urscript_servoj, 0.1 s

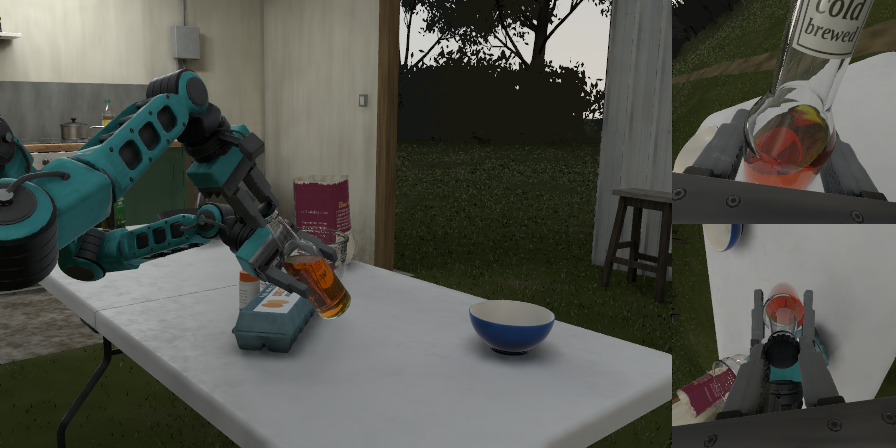R joints 76 -14 -59 73 -131 81 102, 494 223 280, 39 51 -76, -32 -70 -63, 29. L joints 11 43 -6 107 -120 36 -55, 566 279 177, 87 -41 -28, -48 -60 -64, 64. Torso joints 142. Camera 713 -702 434, -12 98 -18, 99 12 1
servoj([1.3319, -0.2378, -1.0225, 1.2821, -2.2835, 1.4051, 1.7733]) # right
rq_move(175) # right
servoj([0.1833, 0.7490, -0.1010, 1.8731, -2.0925, 0.6257, -0.9684]) # left
rq_move(82) # left
set_torso([0.142])

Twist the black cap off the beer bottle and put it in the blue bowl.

servoj([1.3375, -0.2314, -1.0304, 1.2867, -2.2730, 1.4009, 1.7292]) # right
rq_move(255) # right
servoj([0.1816, 0.7498, -0.0996, 1.8759, -2.0945, 0.6241, -0.9682]) # left
rq_move(108) # left
